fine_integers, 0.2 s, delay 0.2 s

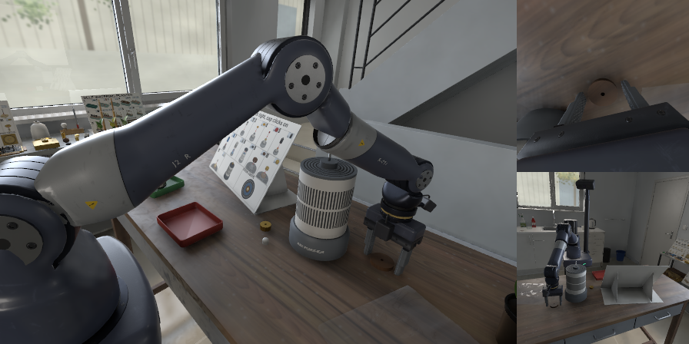R 643 -200 14, -1 0 -100, -10 -100 0, 68. Base. Camera 104 -372 438, 59 70 -40, 77 -64 3
64349,-19991,1360,31358,-1560,-145,6804,0,0,0

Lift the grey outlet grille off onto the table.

64526,-19956,4072,31359,-1561,-163,5717,14,2,-1
